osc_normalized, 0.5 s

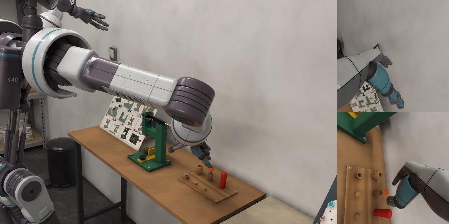R 550 -521 113, 35 -45 -82, 85 52 8, 27, tips 21 26 153, 22 91 155, 9 55 93. L 756 337 645, 48 -84 -27, -71 -55 44, 119, tips 21 14 152, 30 -130 154, 6 -130 154. Base. Camera -735 -1159 837, 78 53 -33, 57 -82 5

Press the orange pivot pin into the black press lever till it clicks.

[0.020, -0.023, -0.101, -0.014, 0.001, -0.001, 0.66, -0.001, 0.033, 0.000, 0.000, -0.027, 0.000, 0.000, 0.000, 0.000, 0.000, 0.000, 0.000, 0.000, 0.000, 0.000, -1.00, 0.000, 0.000, 0.000, 0.000, 0.000, 0.000, 0.000, 0.000, 0.000, 0.000, 0.000, 0.000]
